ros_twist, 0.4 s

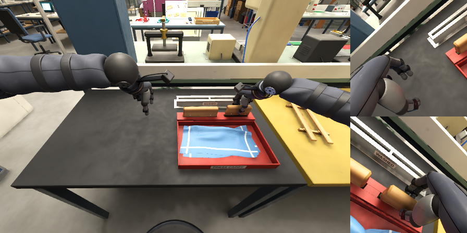R 596 -293 84, -1 0 -100, 100 3 -1, 22, tips 14 27 124, 24 64 125, 6 64 125, -11 43 56, -22 42 51. L 520 104 164, 0 0 -100, -100 0 0, 48, tips 15 -16 124, 24 -78 125, 6 -78 125, -10 -40 66, -21 -39 59. Base. Head 0 45. Camera 132 0 497, 71 0 -71, 0 -100 0

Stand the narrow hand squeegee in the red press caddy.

right_twist: {linear: {x: -0.017, y: 0.002, z: 0.135}, angular: {x: 0.00, y: 0.00, z: 0.00}}
right_gripper: {position: 0.030}
right_thumb: {thumb_x: 0.000, thumb_y: -0.014, thumb_z: 0.000}
right_index: {index_x: 0.000, index_y: 0.015, index_z: 0.000}
right_middle: {middle_x: 0.000, middle_y: 0.018, middle_z: 0.000}
right_ring: {ring_x: 0.001, ring_y: -0.003, ring_z: 0.006}
right_little: {little_x: -0.002, little_y: 0.000, little_z: 0.003}
left_twist: {linear: {x: 0.000, y: 0.000, z: 0.000}, angular: {x: 0.00, y: 0.00, z: 0.00}}
left_gripper: {position: 0.048}
left_thumb: {thumb_x: 0.000, thumb_y: 0.000, thumb_z: 0.000}
left_index: {index_x: 0.000, index_y: 0.000, index_z: 0.000}
left_middle: {middle_x: 0.000, middle_y: 0.000, middle_z: 0.000}
left_ring: {ring_x: 0.000, ring_y: 0.000, ring_z: 0.000}
left_little: {little_x: 0.000, little_y: 0.000, little_z: 0.000}
cmd_vel: {linear: {x: 0.000, y: 0.000}, angular: {z: 0.000}}
head: {pan: 0.00, tilt: 0.00}
